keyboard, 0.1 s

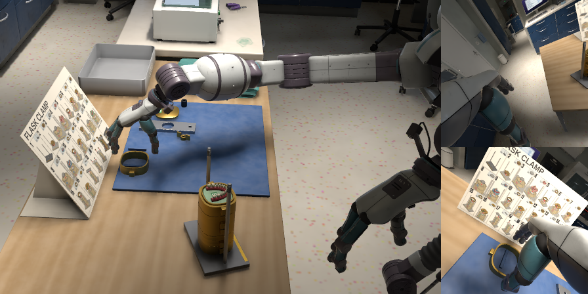R -226 940 1436, 0 100 -1, -100 0 3, 101, tips 21 -2 153, 33 119 155, 9 119 155. L 302 697 757, -1 100 0, 91 1 41, 119, tips 22 14 152, 30 -130 154, 6 -130 154. Base. Camera 1019, 2 54 84, 100 -4 0

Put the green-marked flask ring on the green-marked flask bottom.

R> f6 s1
